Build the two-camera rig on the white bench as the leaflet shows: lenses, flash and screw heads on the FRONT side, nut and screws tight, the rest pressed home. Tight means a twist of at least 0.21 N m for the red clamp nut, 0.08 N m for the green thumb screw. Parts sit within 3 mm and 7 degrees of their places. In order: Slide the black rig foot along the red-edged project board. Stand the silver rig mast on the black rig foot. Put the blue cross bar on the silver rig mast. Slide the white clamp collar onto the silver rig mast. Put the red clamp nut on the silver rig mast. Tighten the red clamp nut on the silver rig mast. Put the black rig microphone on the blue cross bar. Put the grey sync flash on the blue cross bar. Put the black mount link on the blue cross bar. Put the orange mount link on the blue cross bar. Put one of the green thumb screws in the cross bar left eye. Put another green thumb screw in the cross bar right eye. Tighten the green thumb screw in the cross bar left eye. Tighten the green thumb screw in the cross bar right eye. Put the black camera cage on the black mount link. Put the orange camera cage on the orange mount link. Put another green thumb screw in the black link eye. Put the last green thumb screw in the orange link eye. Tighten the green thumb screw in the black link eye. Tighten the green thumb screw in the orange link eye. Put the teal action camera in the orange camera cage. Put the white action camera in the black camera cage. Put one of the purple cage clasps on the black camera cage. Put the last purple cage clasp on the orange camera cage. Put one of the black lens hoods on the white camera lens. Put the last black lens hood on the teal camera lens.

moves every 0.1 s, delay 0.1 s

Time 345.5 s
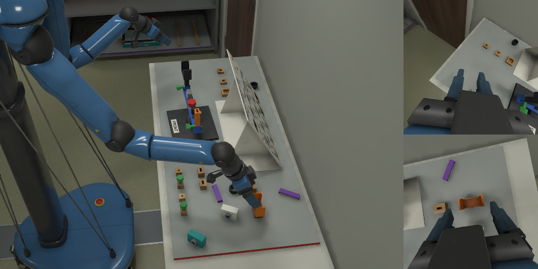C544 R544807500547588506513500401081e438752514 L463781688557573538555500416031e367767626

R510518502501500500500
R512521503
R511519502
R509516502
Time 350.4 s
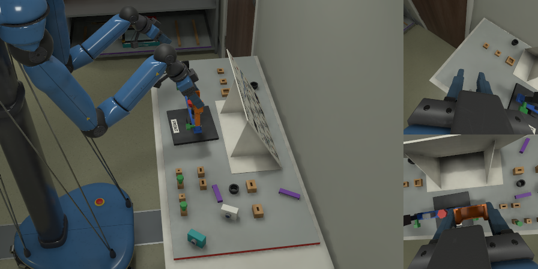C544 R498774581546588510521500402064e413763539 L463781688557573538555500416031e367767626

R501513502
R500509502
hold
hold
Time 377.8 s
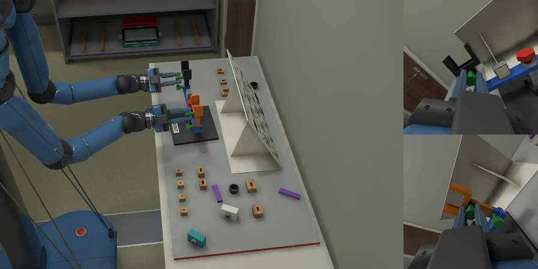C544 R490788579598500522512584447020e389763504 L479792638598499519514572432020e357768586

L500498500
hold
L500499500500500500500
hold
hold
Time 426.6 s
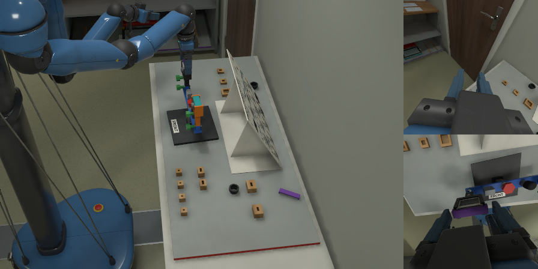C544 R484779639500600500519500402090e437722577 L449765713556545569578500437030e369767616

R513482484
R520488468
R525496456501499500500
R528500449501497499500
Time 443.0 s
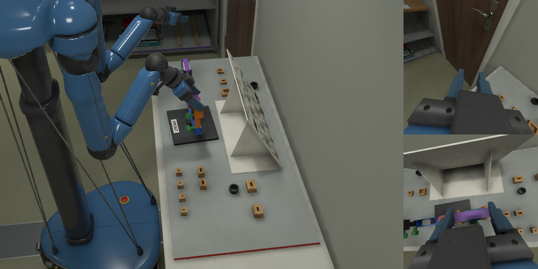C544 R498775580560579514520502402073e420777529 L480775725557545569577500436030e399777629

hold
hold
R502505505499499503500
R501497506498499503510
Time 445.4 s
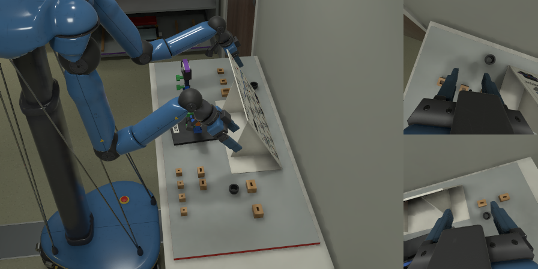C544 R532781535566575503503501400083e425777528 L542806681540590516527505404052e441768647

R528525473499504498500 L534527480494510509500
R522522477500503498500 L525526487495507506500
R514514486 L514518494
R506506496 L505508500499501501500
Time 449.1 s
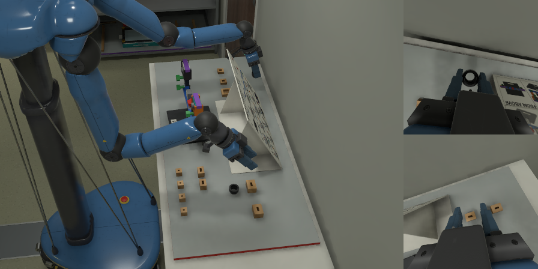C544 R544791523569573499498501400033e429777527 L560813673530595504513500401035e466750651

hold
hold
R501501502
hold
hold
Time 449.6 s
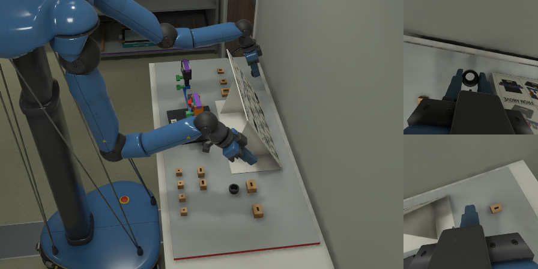C544 R544791523569573499498500400000e429777527 L559811673530595504513500401035e465751651

L501501501
hold
hold
hold
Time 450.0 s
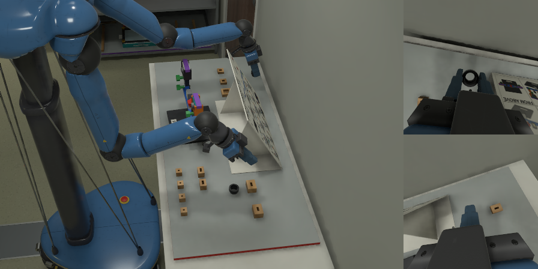C544 R544792523569573499498500400000e429777527 L559811673530595504513500401035e465751651

hold
hold
R500500501
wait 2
R501501501
hold
B499500500
B491502500
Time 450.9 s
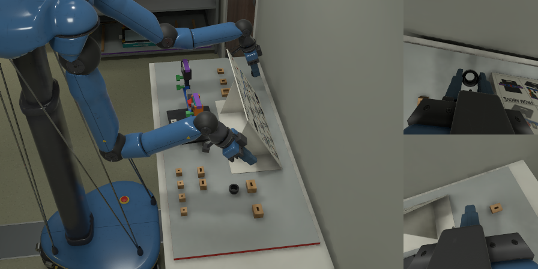C544 R544791523569573499498500400000e429777527 L559811673530595504513500401035e465751651

B478506500
R498499501500500500500 B464510500
R495496502 B454513499
B448515499
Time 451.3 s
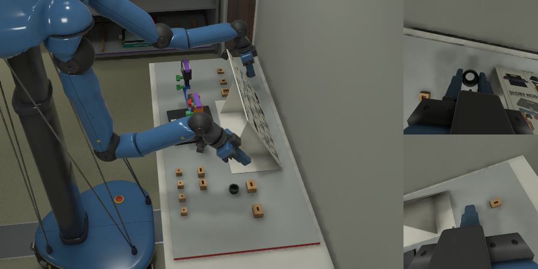C544 R536793524568573499498501400000e420777528 L551812674529596504513500401035e456751652

B447515500
B451513500
B461511500
B475508498
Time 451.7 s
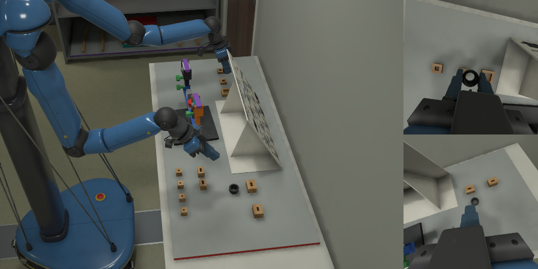C544 R510791528569573499498500400000e397777531 L525811678530595504513500401035e432752655

B489506497
hold
L502504501500500501500
hold
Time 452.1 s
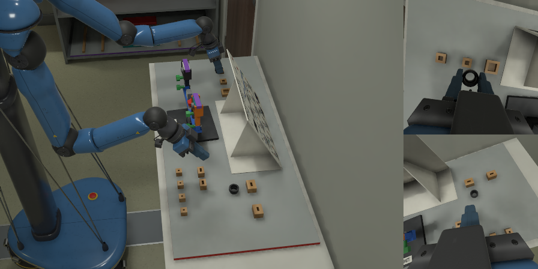C544 R505792528568573499498501400000e389777532 L520811678530595504513500401035e425752656

L496498501
hold
hold
hold
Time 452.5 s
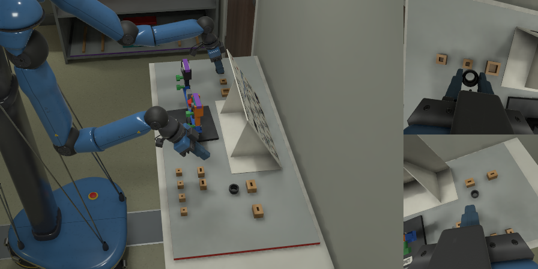C544 R505791528568573499498500400000e389777532 L520811679529596504513500401035e425752656

hold
hold
R502489515498492502500 L497484497500500498500
R505477530495484504500 L495466492501500495500
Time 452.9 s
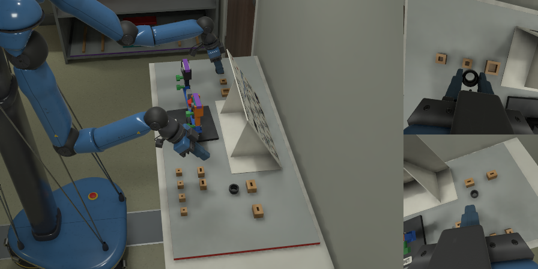C544 R505792528568573499498501400000e389777532 L520812678529596504513500401035e425752656

R507473540494479505500 L492456486502500490500
R508473548493476505500 L490453482502499486500
R508475554493474506500 L486452478502499482500
R508479558493472507500 L481453474503500479500
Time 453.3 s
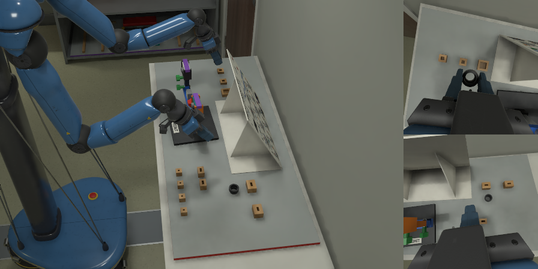C544 R508781544562578512528493404000e402774534 L517794673542590507514501401035e416760652

R506483561492471507500 L476456469504500477500
R503486562492472506500 L472460467504499475500
R500490562492472506500 L467466465504499473500
R498493563492472507500 L462472464504499471500
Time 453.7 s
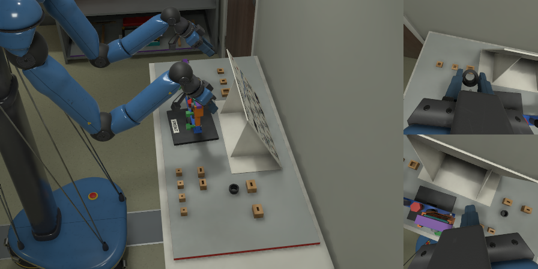C544 R512773571545586525566487426000e419767542 L508774659570571512515502401035e396772644

R495496563493472507500 L459481464504499469500
R493500561493473506500 L457489466505499468500
R492502549494479505500 L463496474504500473500
R493502533496486503500 L474502484503501481500
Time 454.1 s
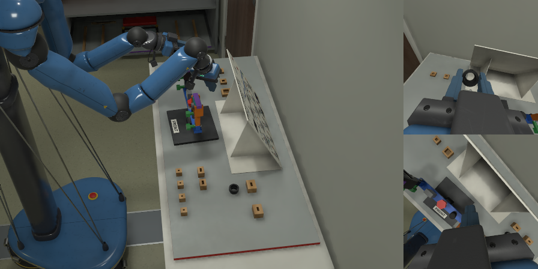C544 R510771598524593529592488462000e431756555 L491765644593533518519501402034e362778640

R494503524498490502500 L481506489502501486500
R495503521498491502500 L482507490502501487500
R495503521498491502500 L482507490502500488500
R493503522498491502500 L483508492502500488500
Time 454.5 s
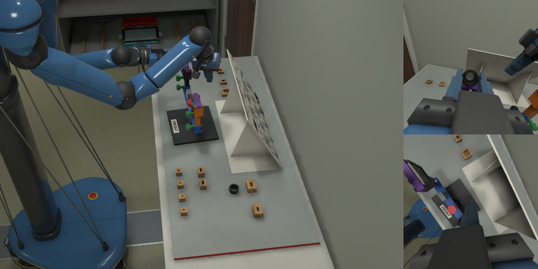C544 R508772610514595528598491480000e435751562 L481766638598509518518501402034e345776643

R491504522498491502500 L485511497502500488500
R492504521498491502500 L486513499502500489500
R492505520497492502500 L487514499502500489500
R492504520497492501500 L487514499501500489500
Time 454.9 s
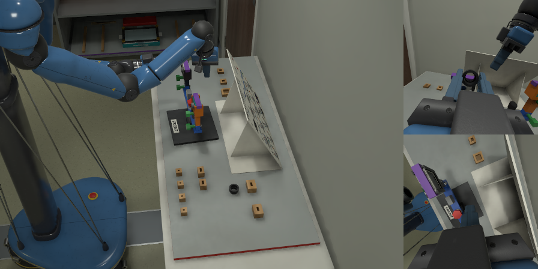C544 R505774620507596526600494494000e436747568 L475771635598491519519501402034e339774646

R492504520498492501500 L487514499501500489500
R486508529498490502500 L492517503501500490500
R476515540496486503500 L500522509501500491500
R474520539496488503500 L507518511501500494500
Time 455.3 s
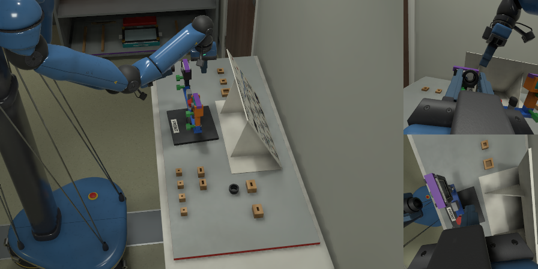C544 R501776629501597523600497508000e437742574 L470777634595475518519500402034e339774647

R479522527 L511508508
R487517513 L509502504
R494508504
L500500500
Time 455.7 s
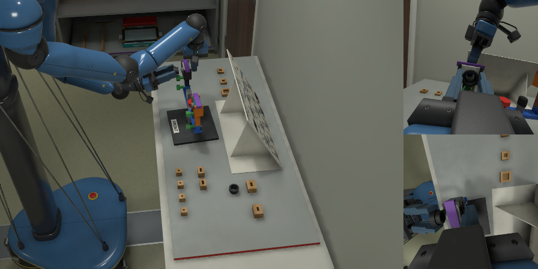C544 R492785642496598519598500519000e434740581 L474782638594470518519500402034e344775644

L499500501
R499500501
hold
hold
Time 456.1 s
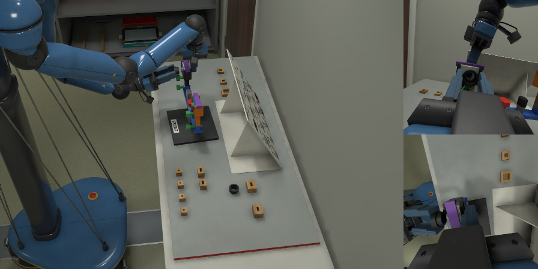C544 R492785642496598519598500519000e433740580 L474782637594470518519500402034e344775644

R498500501 L497500501
hold
L497500502
hold
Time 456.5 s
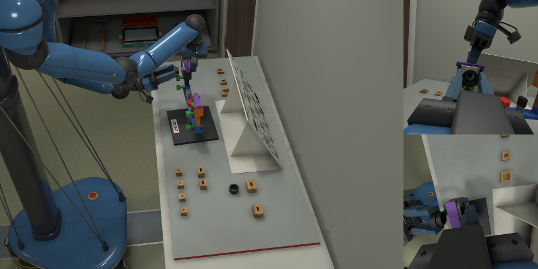C544 R492785642496598519598500519000e433741580 L474782637594470518519500402034e343775644

hold
R499501501 L500501501
L503501502500499499500
R498501500 L505501502500499498500
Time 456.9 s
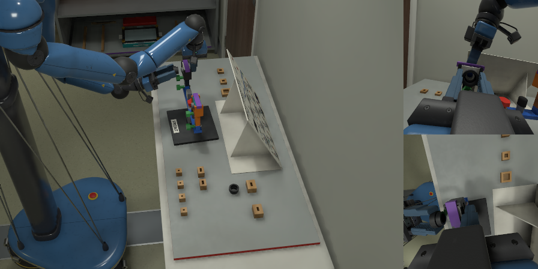C544 R491785642496598519598500519000e433741580 L474782637594470518519500402034e343775644

L504501502
R498500501500499499500 L503501502
R498500501 L502501502
R497501501 L502501503
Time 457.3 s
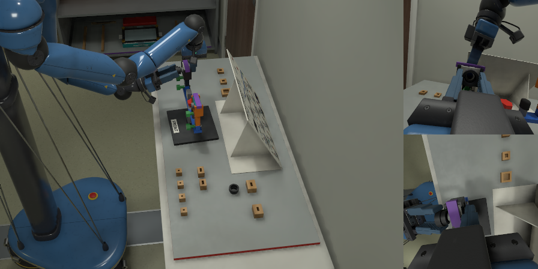C544 R491785641497598519598499519000e433741580 L476782638593469519520500402034e346776643

L504501503
R498501500 L505500502
hold
L500501502
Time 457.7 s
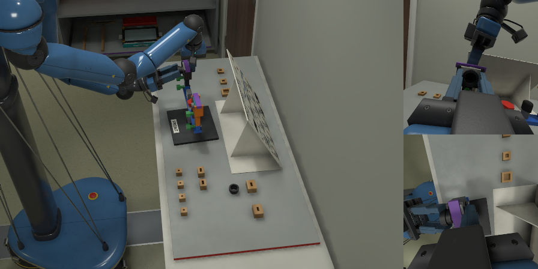C544 R491785641497598519598499520000e432742580 L478782638593469519520500402034e347776643

hold
hold
hold
R497501501501498501500 L498500500500498500500
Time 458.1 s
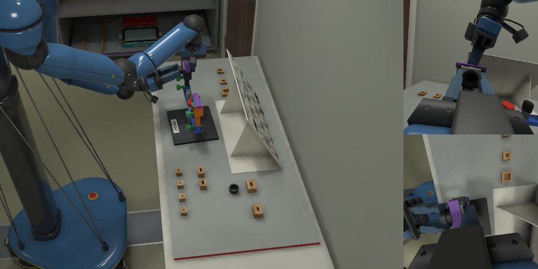C544 R491785641497598519598499519000e432742580 L478782638593469519520500402034e348776643

R495501501501497501500 L498500499500496500500
R494501500 L500501500
R494501500500499500500 L502501502
R494501500 L503500503
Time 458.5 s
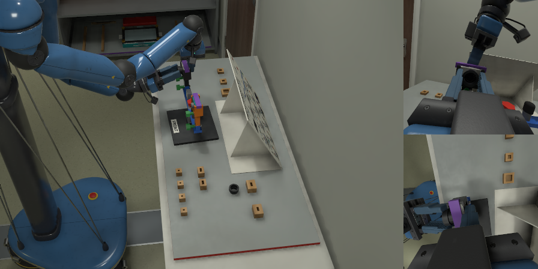C544 R489784641496598520598500522000e432743579 L478782638592469522523500403034e348776643

R493501500 L504500503499500501500
R492502500 L505501503
R491502500 L505501503
hold
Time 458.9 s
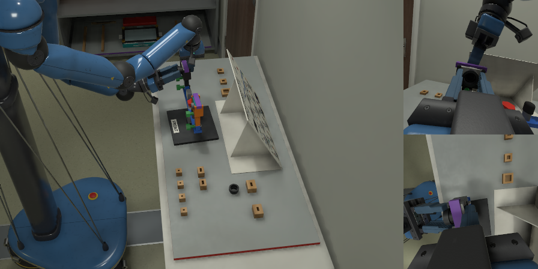C544 R489784641497598521598498522000e431744579 L478782638593469522523499403035e348776643

L506500503
hold
hold
R496502502 L503500502
R500502502 L501500502500500500511
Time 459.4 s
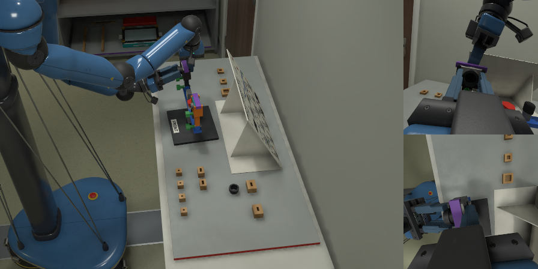C544 R489784641497598521598498522000e431744579 L478782638593469522523499403034e348776643

R501502502 L500500502
hold
L499500501
hold
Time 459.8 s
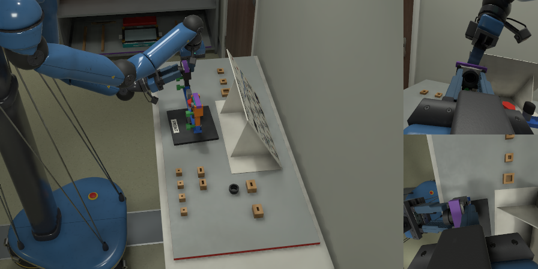C544 R489784641495598520597500523000e432743579 L478782638593469522523499403035e348776643

hold
R500498501 L497501501500499500500
R502487502 L486505500500497501500
R505476502500501500540 L474507502499494503500
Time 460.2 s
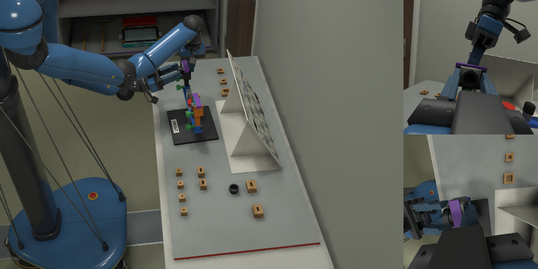C544 R489784641495598520597500523000e432743580 L478782638593469522523499403045e348776643

R507472499500504500540 L469505514498487507500
R508473495500508500540 L469503527497480512500
R514479481501517499540 L477505534495477519500
R523487464502527499540 L488508536492478524500
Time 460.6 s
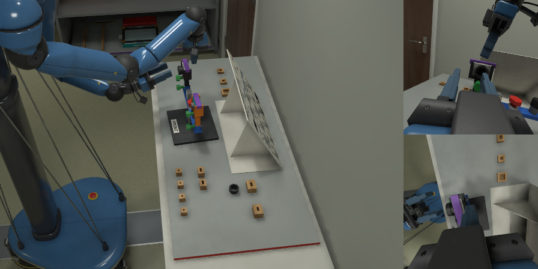C544 R493773640496598521599500516003e435738581 L466784643589480541541500409045e341774649

R528496453502531499534 L503511533489485528500
R529503449501531499500 L516514528486492529500
R525508453501528499500 L523515524486501524500
R519510461501523499500 L524515522488510516500
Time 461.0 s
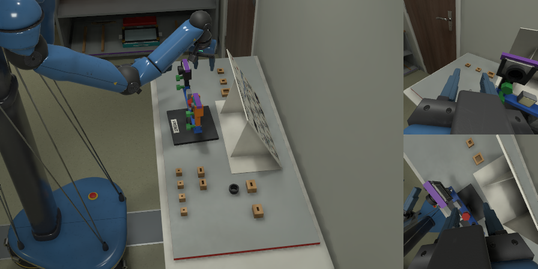C544 R504769621508597522596499472052e437745570 L466788657577523560559509420045e343775645

R515510466500519499500 L523513522489514511500
R514511466500519499500 L521511522491515507500
R516514460501521499500 L515509520494516502500
R517518452501522500500 L510507518496516498500
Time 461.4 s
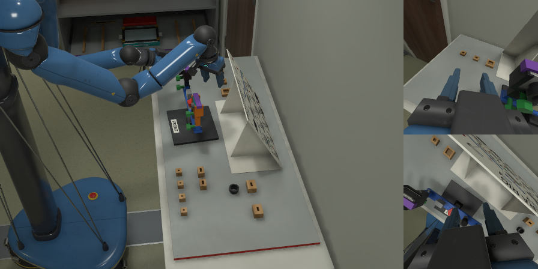C544 R512774604516597520582498443052e437750562 L477794667579546539542505409045e350777638

R516522447501523499500 L504503511498510497500
R515524445501523499500 L500501505
R512526444500521499500
R510528444500520499500
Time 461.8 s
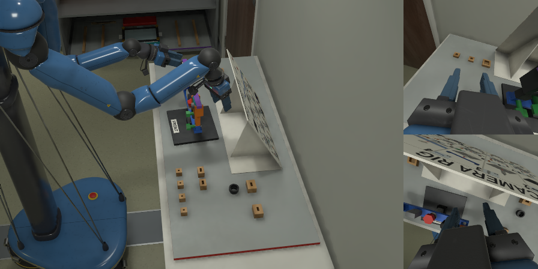C544 R520783581523596515557499418052e435755551 L480796671586545525528501404045e352777636

R508529445501518499500
R507530445501517499500
R505531445500516499500
R503532445500514499500
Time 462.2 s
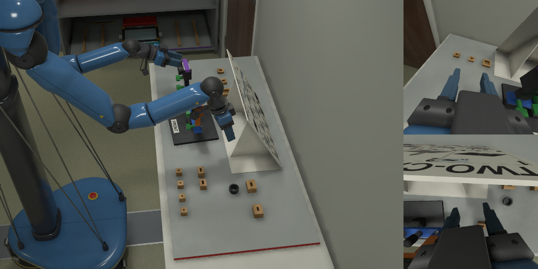C544 R524796556527596510532500405052e431760540 L480796671585545525528501404045e352777636

R501534447500511499500
R501534450500509499500
R501531461
R501526473499501500500
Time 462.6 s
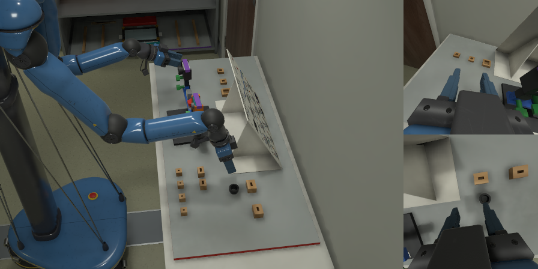C544 R526811532529596505514501401052e428762532 L480796671585545525528501404045e352777636

R501516487
R500505497
hold
hold
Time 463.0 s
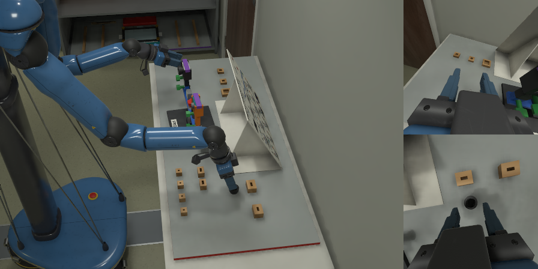C544 R527818524529596504513500401052e429762529 L480796671585545525528501404045e352777636

hold
hold
R503512502
R507524502
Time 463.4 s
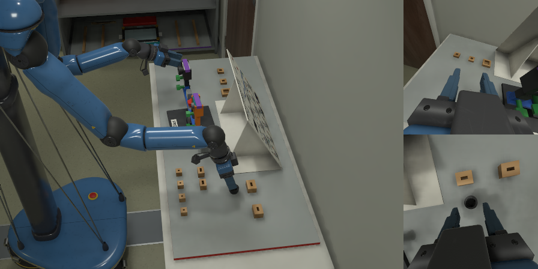C544 R527819524529596504513500401052e429762529 L480796671585545525528501404045e352777636

R507525502
R506520502500500499500
R502511502
R500502501
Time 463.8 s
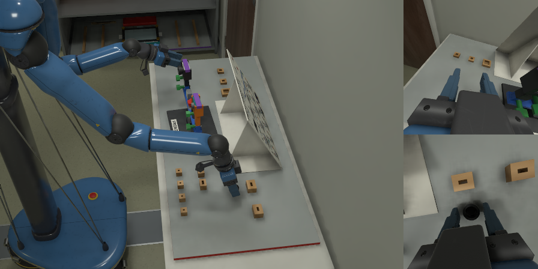C544 R530829525529596504513500401052e433759529 L480796671585545525528501404045e352777636

hold
R498500501500500500472
hold
hold
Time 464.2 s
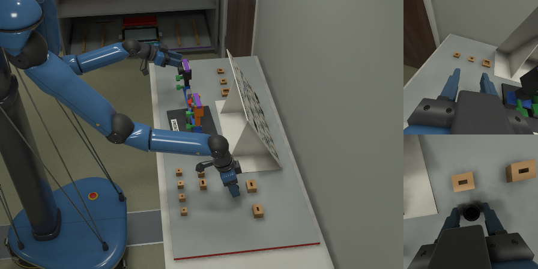C544 R530829525529596504513500401049e434758529 L480796671585545525528501404045e352777636

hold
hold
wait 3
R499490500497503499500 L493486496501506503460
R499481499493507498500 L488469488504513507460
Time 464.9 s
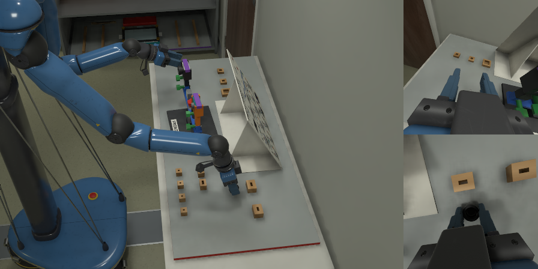C544 R530829525529596504513500401034e434758529 L480796671585545525528501404045e352777636

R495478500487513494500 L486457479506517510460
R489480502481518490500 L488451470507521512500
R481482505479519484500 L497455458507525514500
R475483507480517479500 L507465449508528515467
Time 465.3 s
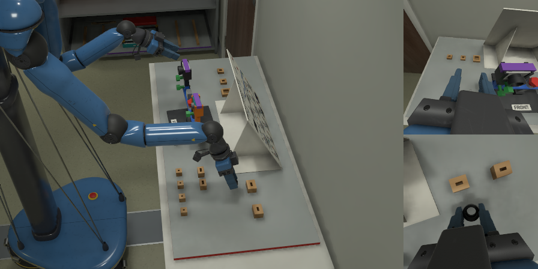C544 R528821525536591481494482402035e426764534 L475778662583556509503511401033e355777637

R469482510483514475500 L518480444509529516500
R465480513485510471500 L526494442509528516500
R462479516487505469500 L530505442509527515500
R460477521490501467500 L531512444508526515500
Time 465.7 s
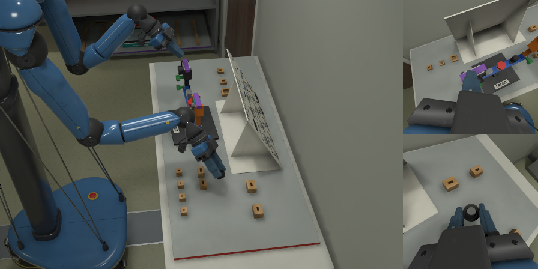C544 R515812529557565450463466413035e403774539 L482768638566574486459520411000e381776641

R458474526493495466500 L532517445508525514500
R458473530495490467500 L531518446508524513500
R460473533498486469500 L529518446507524513500
R463472538500482470500 L526515444507524514500
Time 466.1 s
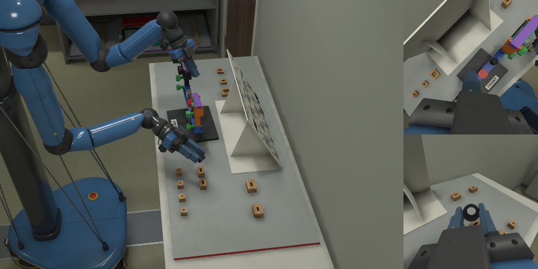C544 R497801539582524449454478414034e378778533 L497775614541588476426518435000e405768636

R467472543502478473500 L519509442508525514500
R471472546502475476500 L510504443508525513500
R478471550503472480500 L499503456506519510500
R486473553503470484500 L491503472504512506500
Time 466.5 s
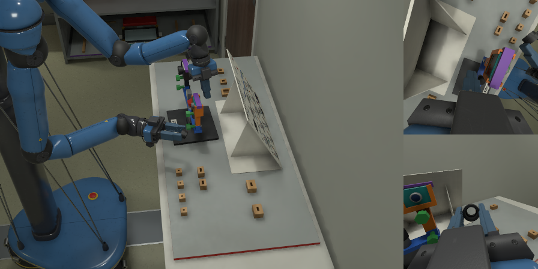C544 R483788557597488477476495403034e365776522 L506779589512597477405505469000e425752623

R497479547502472488500 L491503487
R507487537501476492500
R513495523500486497500 L499501502500500500500
R514500510500495500500
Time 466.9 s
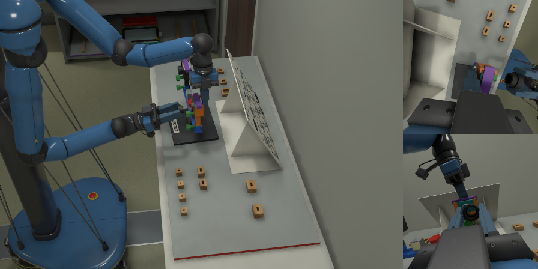C544 R481778576594470515516500401034e363776522 L503780581505598480402501479000e427748618

R508501503
R502501501
hold
hold
